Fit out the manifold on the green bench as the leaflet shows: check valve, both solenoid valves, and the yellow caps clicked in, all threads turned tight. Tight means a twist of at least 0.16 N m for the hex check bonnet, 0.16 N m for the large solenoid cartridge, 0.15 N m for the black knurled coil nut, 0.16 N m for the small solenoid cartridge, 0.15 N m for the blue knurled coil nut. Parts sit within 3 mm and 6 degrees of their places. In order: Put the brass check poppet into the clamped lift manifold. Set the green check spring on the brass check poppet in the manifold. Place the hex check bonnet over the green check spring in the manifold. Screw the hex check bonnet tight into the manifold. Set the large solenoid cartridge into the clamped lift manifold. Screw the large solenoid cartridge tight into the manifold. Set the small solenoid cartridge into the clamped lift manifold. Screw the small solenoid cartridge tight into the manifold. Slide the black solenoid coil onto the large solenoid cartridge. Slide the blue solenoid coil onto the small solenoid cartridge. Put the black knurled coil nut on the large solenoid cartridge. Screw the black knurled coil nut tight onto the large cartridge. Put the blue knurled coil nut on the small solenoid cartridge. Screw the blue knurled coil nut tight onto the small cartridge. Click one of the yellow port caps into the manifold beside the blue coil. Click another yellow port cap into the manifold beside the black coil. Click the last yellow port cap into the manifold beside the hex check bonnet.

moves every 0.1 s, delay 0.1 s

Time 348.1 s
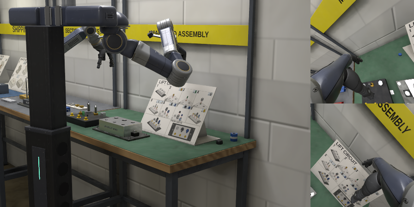C511 R523563791500600500554500584096t515488623i524605624m506606625r490540569l479538562e525559709 L429566858500600500447500415096t515511623i524397625m506395625r490460566l478461560e350558832

Rr500500498l500500498 L484522508500481500500t500487501i500511500m500512500
L475534513500470500500t500488500i500511500m500512500
Rr500501499 L470542516500463500500t500488500i500511500m500512500e495522485
L469545517501461500500t500488500i500511500m500512500e498521485
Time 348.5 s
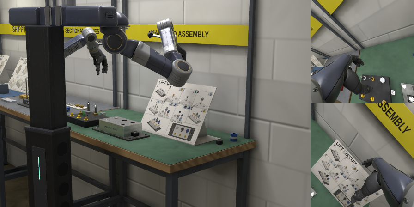C511 R523563791500600500554500584096t515488623i524605624m506606625r490540567l479539560e525559709 L422577863500600499478499402067t515495625i524414626m506412625r490460566l478461560e348564828

L468545517501460500500t500488500i500512500m500512500e502521485
L468545517500460501500t500490500i500505500m500511500e506520486
L468546518500460501500t500492500i500506500m500505500e510517488
L469546518500460501500t500498500m500504500e512515491
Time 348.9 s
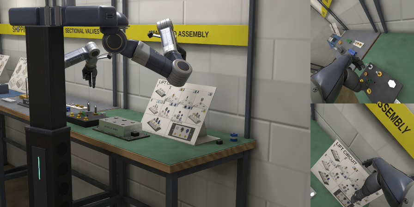C511 R523563791500600500554500584096t515488623i524605624m506606625r490540566l479539560e525559709 L408597871500600499537499407040t515481625i524426626m506426625r490460566l478461560e348573821

L468546518500460500500t500497500e514512493
L468545517501460500500t500496499i500503499m500504499e516509496
L471544515501464501500t500498500i500500499m500501500e517506499
L476542512500470501500i500499500e517503501
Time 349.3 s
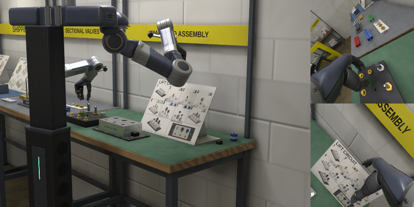C511 R523563791500600500554500584096t515488623i524605624m506606625r490540566l479539560e525559709 L394618879500600500583500445032t515477624i524430625m506430625r490460566l478461560e354579817

L484531508500481500500
L493518503501492500500
L498507500501498500500
hold
